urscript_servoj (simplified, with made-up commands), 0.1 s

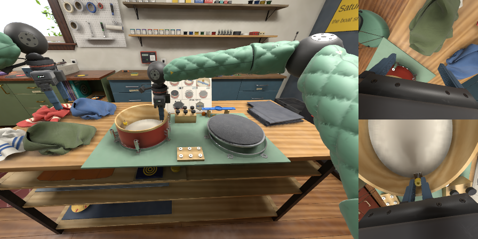R joints 113 19 -102 105 -70 81 -12, 670 101 110, -1 0 -100, 100 5 -1, 16. L joints 117 77 -92 114 106 -109 -20, 601 494 220, 0 0 -100, 87 50 -1, 110. Torso joints 482. Base. Head 1 32. Camera 150 6 422, 84 1 -54, 2 -100 0
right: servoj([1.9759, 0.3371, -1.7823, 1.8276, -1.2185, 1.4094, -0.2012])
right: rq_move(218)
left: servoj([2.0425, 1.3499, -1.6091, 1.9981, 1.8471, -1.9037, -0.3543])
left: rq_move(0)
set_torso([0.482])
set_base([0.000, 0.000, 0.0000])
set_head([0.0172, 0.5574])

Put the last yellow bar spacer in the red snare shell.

right: servoj([1.9622, 0.3356, -1.7963, 1.8374, -1.2373, 1.3908, -0.1928])
right: rq_move(255)
set_base([0.000, 0.000, -0.0005])
set_head([0.0202, 0.5574])
